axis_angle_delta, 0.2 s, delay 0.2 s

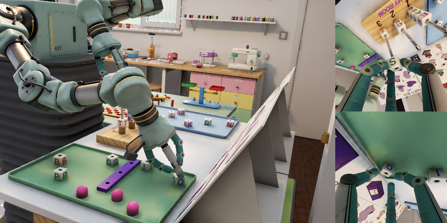R 703 -293 48, 36 34 -87, -68 73 0, 33, tips 0 -40 147, 14 8 147, -15 8 147. L 436 -135 219, 50 -1 -87, 2 100 0, 21, tips 0 31 148, 10 -7 148, -10 -6 148. Base. Camera 959 -946 395, -38 88 -28, 91 41 5

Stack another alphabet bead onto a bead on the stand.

right position: 0.4 0.3 -1.8; rotation: -0.33 -0.50 -0.80 0.1; gripper: 3.3; thumb: 0.0 0.0 0.0; index: 0.0 0.0 0.0; middle: 0.0 0.0 0.0
left position: 0.0 0.0 -7.5; rotation: -0.13 -0.78 -0.61 0.8; gripper: 0.6; thumb: 0.0 -1.0 -0.3; index: -0.2 0.5 -0.2; middle: 0.3 0.7 -0.3
base: 0.0 0.0 0.0
